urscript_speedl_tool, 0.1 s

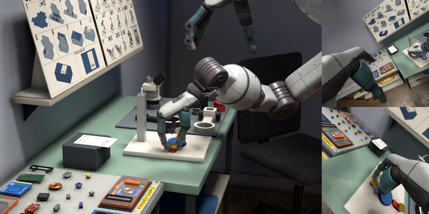R 45 613 1598, -1 100 0, -100 -1 -3, 7, tips 14 39 153, 29 77 156, 8 55 88. L 151 236 1269, 0 100 0, 98 0 -22, 119, tips 22 14 152, 30 -130 154, 6 -130 154. Base. Camera 662, 0 30 96, 100 -1 0

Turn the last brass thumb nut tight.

speedl(in_tool([0.000, 0.000, 0.000, 0.00, 0.00, 0.00]), a=5) # right
rq_move(255) # right
set_thumb([0.013, 0.003, -0.001]) # right
set_index([0.000, 0.000, 0.000]) # right
set_middle([0.000, 0.000, 0.000]) # right
speedl(in_tool([0.000, 0.000, 0.000, 0.00, 0.00, 0.00]), a=5) # left
rq_move(0) # left
set_thumb([0.000, 0.000, 0.000]) # left
set_index([0.000, 0.000, 0.000]) # left
set_middle([0.000, 0.000, 0.000]) # left
set_base([0.000, 0.000, 0.00])
